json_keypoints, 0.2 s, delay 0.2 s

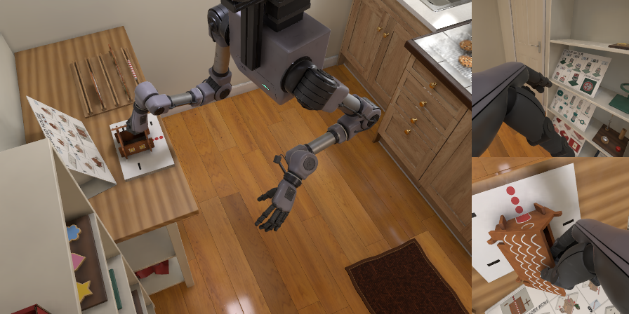R 438 -385 163, 43 -71 -56, 10 65 -75, 2, tips 15 39 124, 21 56 125, 5 55 125, -12 43 56, -28 40 51. L 297 301 244, 63 -29 -72, -63 -74 -25, 96, tips 15 12 123, 26 -105 124, 5 -106 125, -16 -106 122, -40 -102 103. Base. Camera 738 749 1425, -35 -47 -81, -79 61 -1
{"right": {"points": [386.1, -299.3, 229.8, 436.6, -391.7, 171.3, 438.8, -377.6, 155.0], "thumb": [15.0, 38.9, 124.3], "index": [21.2, 56.2, 125.4], "middle": [5.0, 54.9, 125.3], "ring": [-11.8, 42.7, 55.6], "little": [-27.7, 39.8, 51.1]}, "left": {"points": [221.8, 335.1, 330.6, 260.8, 257.9, 229.2, 333.7, 343.2, 258.7], "thumb": [15.0, 12.0, 123.1], "index": [25.9, -105.4, 124.4], "middle": [5.0, -106.2, 125.3], "ring": [-16.1, -106.4, 121.7], "little": [-39.7, -102.1, 103.2]}, "base": [0.0, 0.0, 0.000]}

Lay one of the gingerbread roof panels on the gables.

{"right": {"points": [383.6, -309.3, 217.7, 433.5, -401.8, 158.9, 435.7, -388.5, 143.4], "thumb": [15.6, 54.9, 118.4], "index": [20.3, 45.5, 121.4], "middle": [5.0, 47.4, 121.8], "ring": [-11.6, 42.7, 55.5], "little": [-27.5, 39.9, 51.0]}, "left": {"points": [221.9, 335.0, 330.7, 260.9, 257.8, 229.3, 333.8, 343.1, 258.8]}, "base": [0.0, -0.1, 0.000]}
